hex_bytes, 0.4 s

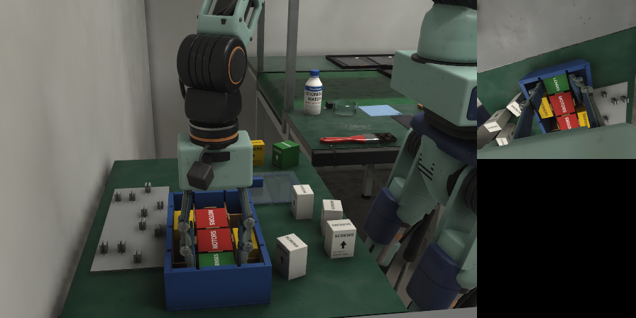R -31 386 557, 0 100 1, -99 0 -11, 62. Camera 1217, 0 39 92, 100 0 0

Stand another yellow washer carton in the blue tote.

7587F772D80E80280E8D9
